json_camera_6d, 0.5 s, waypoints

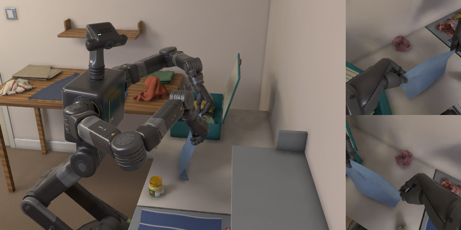R 83 89 1492, -26 65 72, 96 28 9, 0, tips 15 51 122, 22 58 127, 4 41 122, -12 47 122, -27 49 109. L 116 -1 1681, -35 92 14, -92 -37 10, 0, tips 16 -47 125, 23 -56 127, 4 -46 125, -13 -47 121, -28 -49 110. Base. Camera 951, 0 -90 -44
{"right": {"position": [0.083, 0.089, 1.492], "rotation": [0.137, -0.713, 0.688, 0.957, 0.275, 0.094], "gripper": 0.000, "thumb": [0.015, 0.051, 0.122], "index": [0.022, 0.058, 0.127], "middle": [0.004, 0.041, 0.122], "ring": [-0.012, 0.047, 0.122], "little": [-0.027, 0.049, 0.109]}, "left": {"position": [0.116, -0.001, 1.681], "rotation": [-0.145, 0.095, -0.985, -0.924, -0.369, 0.101], "gripper": 0.000, "thumb": [0.016, -0.047, 0.125], "index": [0.023, -0.056, 0.127], "middle": [0.004, -0.046, 0.125], "ring": [-0.013, -0.047, 0.121], "little": [-0.028, -0.049, 0.110]}, "base": [0.000, 0.000, 0.000]}

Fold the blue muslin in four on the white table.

{"right": {"position": [0.130, 0.119, 1.498], "rotation": [0.128, -0.739, 0.661, 0.972, 0.227, 0.066], "gripper": 0.000, "thumb": [0.021, 0.083, 0.101], "index": [0.019, 0.029, 0.114], "middle": [0.006, 0.036, 0.119], "ring": [-0.012, 0.047, 0.122], "little": [-0.028, 0.049, 0.109]}, "left": {"position": [0.163, 0.029, 1.687], "rotation": [-0.144, 0.059, -0.988, -0.939, -0.323, 0.117], "gripper": 0.000, "thumb": [0.021, -0.088, 0.100], "index": [0.019, -0.030, 0.114], "middle": [0.005, -0.036, 0.119], "ring": [-0.013, -0.048, 0.122], "little": [-0.028, -0.049, 0.110]}, "base": [0.000, 0.000, 0.000]}
